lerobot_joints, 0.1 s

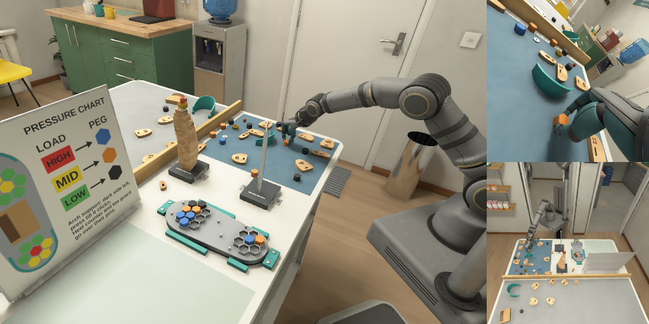R joints -35 45 -17 79 1 22 18, 607 222 23, 0 0 -100, 99 13 0, 8, tips 13 24 104, 13 53 105, 6 36 58. Torso joints 514. Base. Camera -219 756 596, 75 -33 -58, -36 -93 7
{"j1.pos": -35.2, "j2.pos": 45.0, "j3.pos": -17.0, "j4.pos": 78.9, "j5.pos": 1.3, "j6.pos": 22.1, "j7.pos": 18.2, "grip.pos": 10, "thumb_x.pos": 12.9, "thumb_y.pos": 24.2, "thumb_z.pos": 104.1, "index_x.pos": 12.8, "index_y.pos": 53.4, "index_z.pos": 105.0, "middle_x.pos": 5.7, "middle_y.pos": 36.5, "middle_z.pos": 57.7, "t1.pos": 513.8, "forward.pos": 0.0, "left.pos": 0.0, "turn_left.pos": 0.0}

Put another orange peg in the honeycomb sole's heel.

{"j1.pos": -34.8, "j2.pos": 40.2, "j3.pos": -16.4, "j4.pos": 79.5, "j5.pos": 0.9, "j6.pos": 25.9, "j7.pos": 16.3, "grip.pos": 0, "thumb_x.pos": 13.8, "thumb_y.pos": 34.7, "thumb_z.pos": 101.2, "index_x.pos": 14.8, "index_y.pos": 44.3, "index_z.pos": 102.6, "middle_x.pos": 5.7, "middle_y.pos": 36.5, "middle_z.pos": 55.5, "t1.pos": 513.9, "forward.pos": 0.0, "left.pos": 0.0, "turn_left.pos": 0.0}
